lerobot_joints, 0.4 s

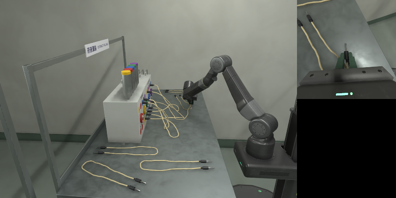R joints 42 49 77 -46 46 93, 426 -550 17, -15 -55 -82, -97 26 0, 13. Torso joints 341. Base. Camera 547 1106 686, 14 -92 -36, -99 -13 -5
{"j1.pos": 42.4, "j2.pos": 49.4, "j3.pos": 77.4, "j4.pos": -45.7, "j5.pos": 45.6, "j6.pos": 93.4, "grip.pos": 12, "t1.pos": 340.7, "forward.pos": 0.0, "left.pos": 0.0, "turn_left.pos": 0.0}

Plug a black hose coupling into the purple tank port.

{"j1.pos": 41.7, "j2.pos": 45.7, "j3.pos": 75.8, "j4.pos": -42.3, "j5.pos": 49.2, "j6.pos": 88.0, "grip.pos": 0, "t1.pos": 340.8, "forward.pos": -0.2, "left.pos": 0.0, "turn_left.pos": 0.0}
